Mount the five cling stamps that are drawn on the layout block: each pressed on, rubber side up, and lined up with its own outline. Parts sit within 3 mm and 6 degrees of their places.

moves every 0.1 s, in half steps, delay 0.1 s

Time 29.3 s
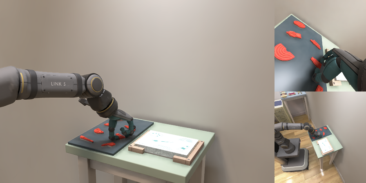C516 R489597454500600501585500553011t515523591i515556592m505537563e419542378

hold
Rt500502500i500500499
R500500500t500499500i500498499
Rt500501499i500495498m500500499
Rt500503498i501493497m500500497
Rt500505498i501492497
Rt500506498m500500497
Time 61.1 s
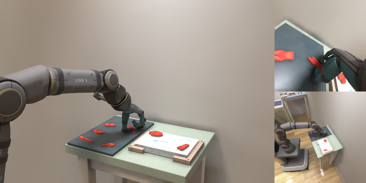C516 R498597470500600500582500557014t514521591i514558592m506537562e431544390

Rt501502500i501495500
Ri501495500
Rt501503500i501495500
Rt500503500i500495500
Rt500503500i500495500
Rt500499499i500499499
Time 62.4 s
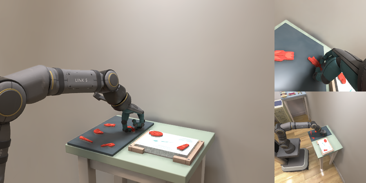C516 R498597470500600500582500557007t515525590i515550592m506537558e431544390

hold
hold
R500500500488500492500m500500498
R499498502478500485500
R499496504467500478500
R499494504465500476500m500501498
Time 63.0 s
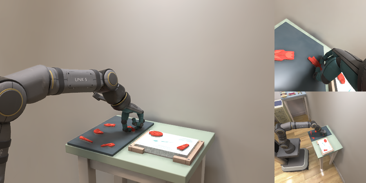C516 R498597469506600492582500557006t514525590i515550592m506537555e431545391

R499492504469500479500
R499488504477500484500
R498482503493500496500
R499478502510500507500
R499476502526500518500
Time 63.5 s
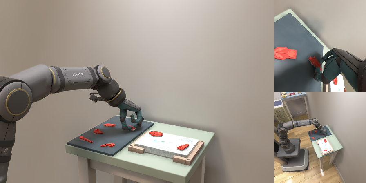C516 R498595470514597479582500557007t514525590i515550592m506538553e432546394

R499474502535500524500
R498476503533500522500
R498480503526500518500
R501488503518500512500
hold
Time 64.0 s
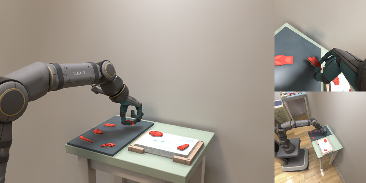C516 R497591471501600498582500557007t514525590i515550592m506538553e431545391

hold
hold
hold
hold
R506492492500498500500
R511482483500494500500
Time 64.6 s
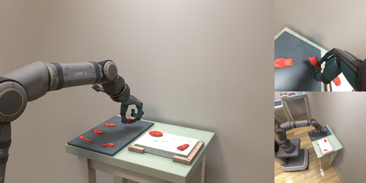C516 R497590471500600501582500557007t514525590i515550592m506538553e431544390

R525474464500488500500
R537470445500482500500
R550472423500476500500
R561476406500472500500
R569484395500468500500
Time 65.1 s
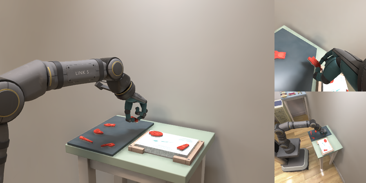C516 R504586461500600500575500566007t514525590i515550592m506538553e430544387

R574490391500466500500
R575498389500466500500
R574504391500466500500
R567510398501468498500
R559514409501472498500
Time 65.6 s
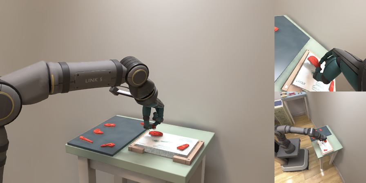C516 R517585441499600500560500580007t514525590i515550592m506538553e434544384

R545518429499478497500
R533516452498484499500
R519512472
hold
hold
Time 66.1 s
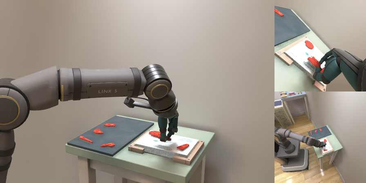C516 R523588431500600500551500586007t514525590i515550592m506538553e438545383

hold
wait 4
R499512502
R498524503
R497528505500498500500
R499526504
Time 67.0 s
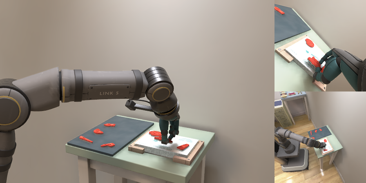C516 R523590431500600500551500586007t514525590i515550592m506538553e438545383

R499520502
R502516501
R500510500
R500506500
hold
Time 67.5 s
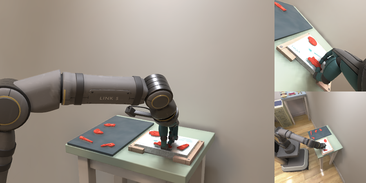C516 R523593432500600500550500587007t514525590i515550592m506538553e438545383

hold
hold
Rt501503499i501496499
R503502499t500499500i500499500
R503500499i500501500
R502496501t500498500i500502500
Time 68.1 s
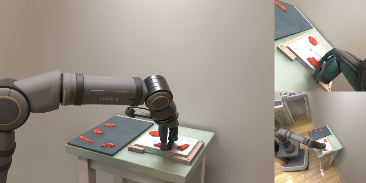C516 R523593432500600500550500587008t515524591i515551592m506538553e438545383

R500488500t500498500i500503500
R500482500t499497500i499503499
R500482500t499497500i499505500m500500501
Rt499499500i499504500m500499504
Ri500503500m500500505
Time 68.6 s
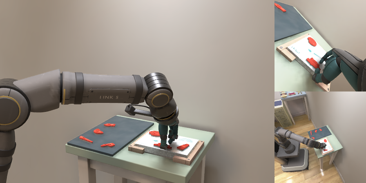C516 R523591432500600500550500587014t514521591i514556592m506538553e438545383

Rt500501500m500500505
Rm500500505
Rm500499504
Rt501503500i500497500m500499504
Rt501505500i500495500
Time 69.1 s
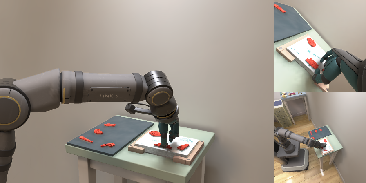C516 R523591432500600500550500587014t514521591i514558592m506537561e438545383

R498498499
R497496501i501495500
Ri501495500
R496498502t500501500i501495500
Rt500502500i500495500
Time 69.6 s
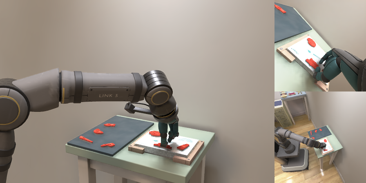C516 R523590432500600500550500587004t515526591i515550592m506536563e438545383

R497502501t500503500i500495500
R497504501i500495500
R497510501t500504499i501495499
R498518499t500504499
R500526500t500504500
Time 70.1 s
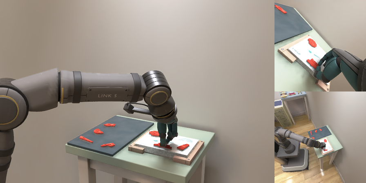C516 R522591432500600500550500587000t515530591i516543592m506536563e437545383

R500530500t500504500
Rt500504500
R500524500
hold
Rt500503501
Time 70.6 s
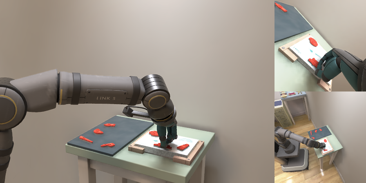C516 R522593432501600501550499586000t514534589i516543590m506536563e437545383

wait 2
R502504501
R499488502t501505497i500496498m500500499
R483486510499500502500t502512493i502489494m500500497
R470490519t504518487i504484488
R469500518m500500497
R481512511t504518487i504484487m500500497
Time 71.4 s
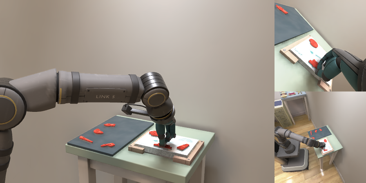C516 R519591434500600500550500586000t514535590i516543591m506536560e435544383

R492522504i504483487
R496526502m500500497
R499524502
Rm500500497
R499524502
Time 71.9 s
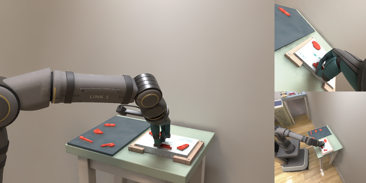C516 R518593434501600501551498586000t514535589i516542590m506537555e434544382

Rm500500498
Rm500501498
hold
R499520502i504484488
R499504502t502513492i502489492m500500502
R497486501t501501498i500501499m500499505
R491474503t500492501i498509501m499499507
R478466507499502502500t500491501i498510501
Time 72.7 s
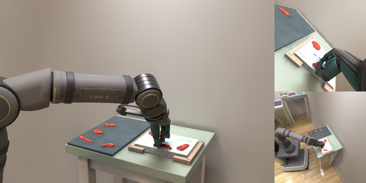C516 R517592434500600501550499586000t515535589i516543590m506537556e434544382

R455462513500504500500m500500502
R431466521500508500500m500500502
R402470528500510500500m500500502
R380474535500512500500
R366484537500512500500e395498473
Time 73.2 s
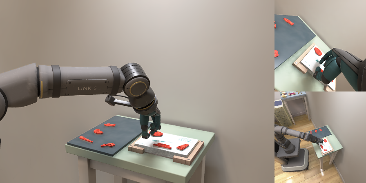C516 R507586437500600500554499584006t514526590i515553591m505536561e423542379

R359494540500512500500m500500501e393506473
R358506542499514502500
R359516540499514502500
R370526538499514502500
R387532532
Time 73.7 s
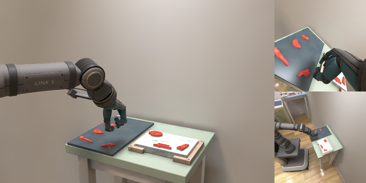C516 R478586446500600500561499579006t514526590i515553591m505536562e403544374

R414534524500508500500
R440532517500506500500
R464524510
hold
hold
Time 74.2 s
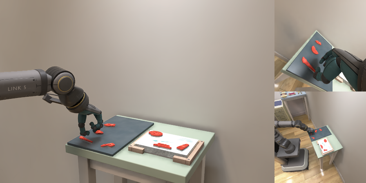C516 R466591449501600500565499576006t514526590i515553591m505536562e395547372

hold
hold
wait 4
R505504496
R504510493499500502500
R506516492
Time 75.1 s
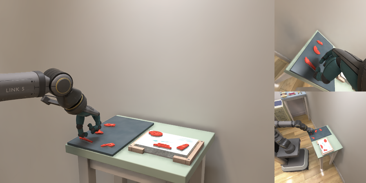C516 R466592449500600500565500576006t514526590i515553591m505536562e395547372

R503518495
R502520497
R503522499
R503520499
R503516499
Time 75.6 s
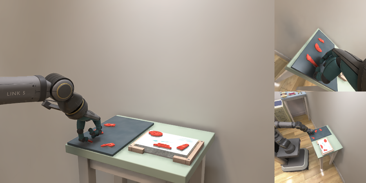C516 R466596448500600500565500576006t514526590i515553591m505536562e396547371

hold
hold
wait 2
Rt500502500i500498500
Rt500505500i500495500
hold
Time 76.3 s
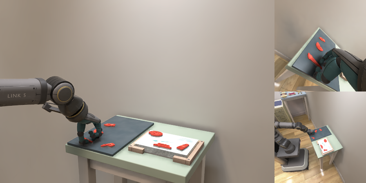C516 R466597448500600500565500576005t514527590i515552591m505536562e396547371

Ri500495500
Rt500498500i500495500
R502500501t500497500i500495500
Rt500499500i500499500
Rt501503499i501498499
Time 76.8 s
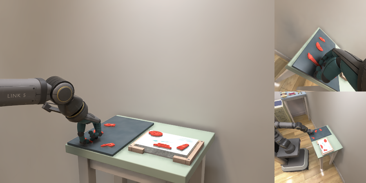C516 R466597448500600500565500576002t514527591i515546592m505536562e396547371

Rt501506498i501497497m500500498
Rt501507497i501495497m500500497
Ri501495497
Rt501506497i501494497m500500497
Rm500500497
hold
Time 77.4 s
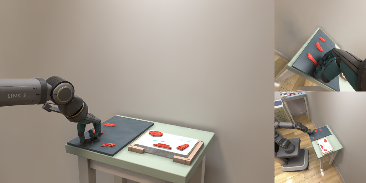C516 R466597448500600500565500576000t515530590i516546591m505536558e396547371

Rm500500497
hold
hold
R499498502492500490500m500500498
R499498502483500479500
R498496503474500470500
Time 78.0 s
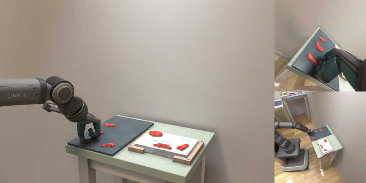C516 R466597448503600497565500576000t515530590i516546591m505536554e395547372

R498494503472500467500m500501499
R498492503474500470500
R498490503481500478500
R498484503494500494500
R498480503509500511500
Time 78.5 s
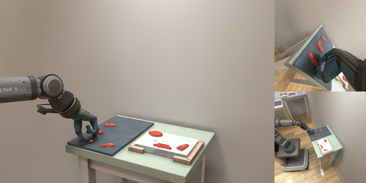C516 R466595448520596483565500576000t515530590i516546591m505537553e391549375

R499474502521500526500
R498474503528500533500
R499478504528500531500
R501484503522500525500
R501488503513500516500
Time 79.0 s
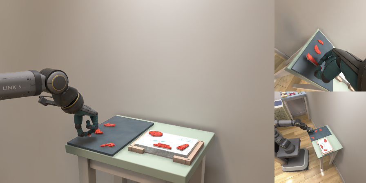C516 R465591449502600498565500576000t515530590i516546591m505537553e395547372

hold
hold
hold
hold
R511494498500498500500
R522486496500496500500
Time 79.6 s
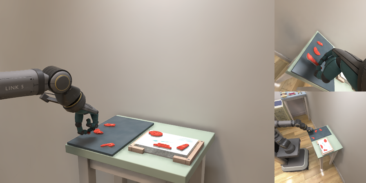C516 R464590449500600500565500576000t515530590i516546591m505537553e396547371

R546478493500490500500
R569474491500486500500
R597474489500478500500
R618476486500474500500
R632482483500472500500
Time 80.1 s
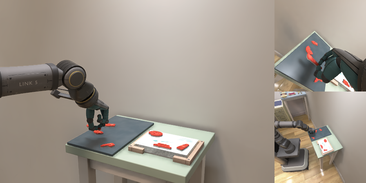C516 R477586448499600500557501582000t515530590i516546591m505537553e406544374

R639488481500470500500
R642494480501470498500
R643500481501470498500
R643506481501470498500
R638512482501470498500
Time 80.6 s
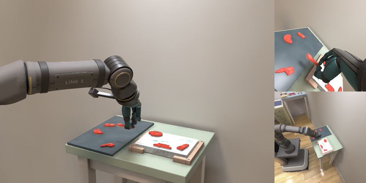C516 R505584444499600500538500593000t515530590i516546591m505537553e427543382

R628516483501472498500
R612516484501476498500
R586516488500480500500
R560516490500486500500
R535512495
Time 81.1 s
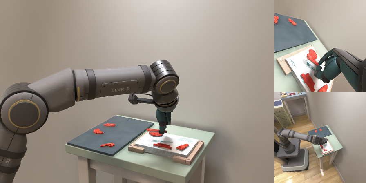C516 R523587442499600500525500597000t515530590i516546591m505537553e447549387

hold
R507502500
hold
hold
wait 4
R500512500501500498500
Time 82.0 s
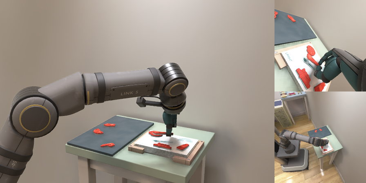C516 R525588442499600500524500597000t515530590i516546591m505537553e450551388

R497522501
R497528501499500497500
R498526499
R500522500
R500516500
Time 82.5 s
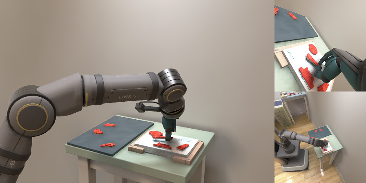C516 R525592442500600500524500597000t515530590i516546591m505537553e448550387

R500510500
hold
hold
hold
R500502500t500504499i500495498m500500499
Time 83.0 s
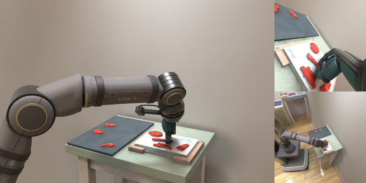C516 R524593442501600500524500597000t515530590i516546591m505537553e448550387

Rt500501499i500498499m500500499
R500500500t500499500i500501500m500500501
R502496501t500499500i500502500m500500501
R503488499t500498500i500502500
R503482499t500497500i500503500
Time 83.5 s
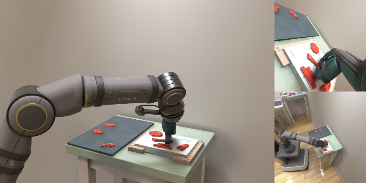C516 R525593442501600500524500597002t515528590i516548592m505537554e448550387

R500482500
Rt500499500i499504500m500499504
R500494500m500500505
Rm500500505
Rm500500505
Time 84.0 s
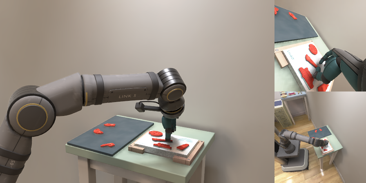C516 R525591442501600500523500597006t514526590i515552592m505537558e448550387

Rm500499503
R497500501t500503500i500497500m500500503
R483498503t500505500i501495500
R469498506i501495500
R456498509i501495500
